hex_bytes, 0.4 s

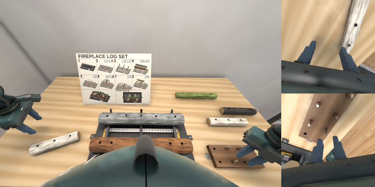R 379 433 94, -13 98 -12, 69 0 -73, 24. L -464 426 222, 0 100 1, 27 1 -96, 58. Base. Head 2 46. Camera 527, 0 72 70, 100 0 0

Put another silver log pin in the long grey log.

8507DF97E8108127E1C71800800800800800800782800800800800800
